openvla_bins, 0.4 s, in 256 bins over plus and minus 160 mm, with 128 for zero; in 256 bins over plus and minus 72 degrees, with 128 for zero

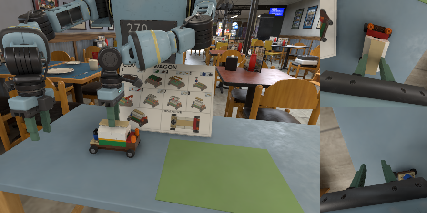R -352 76 562, -3 93 37, 13 -36 92, 40. L -156 48 646, -2 93 36, -14 35 -93, 31. Base. Camera 401, 2 -93 -37

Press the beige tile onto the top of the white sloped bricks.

128 128 128 128 128 128 92 128 133 130 128 128 128 48 128 128 128
